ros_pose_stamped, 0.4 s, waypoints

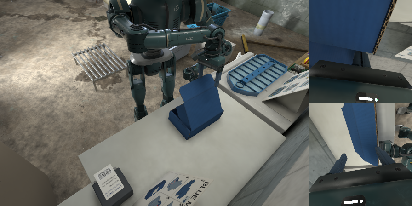R 471 81 268, 22 4 -97, -95 -21 -23, 87. L 469 160 122, 98 19 -1, -19 98 3, 2. Base. Camera 924 -399 802, -58 27 -77, 37 93 4
right_pose: {position: {x: 0.4707, y: 0.0807, z: 0.2684}, orientation: {x: -0.775, y: 0.622, z: -0.077, w: 0.085}}
right_gripper: {position: 0.0867}
left_pose: {position: {x: 0.4691, y: 0.1603, z: 0.1215}, orientation: {x: -0.058, y: 0.710, z: 0.075, w: 0.698}}
left_gripper: {position: 0.0022}
base: {forward: 0.0000, left: 0.0000, turn_left: 0.000}

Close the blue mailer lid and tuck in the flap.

right_pose: {position: {x: 0.4692, y: 0.0845, z: 0.2224}, orientation: {x: -0.772, y: 0.626, z: -0.074, w: 0.082}}
right_gripper: {position: 0.0850}
left_pose: {position: {x: 0.4684, y: 0.1596, z: 0.1192}, orientation: {x: -0.056, y: 0.715, z: 0.074, w: 0.693}}
left_gripper: {position: 0.0000}
base: {forward: 0.0001, left: 0.0000, turn_left: 0.000}
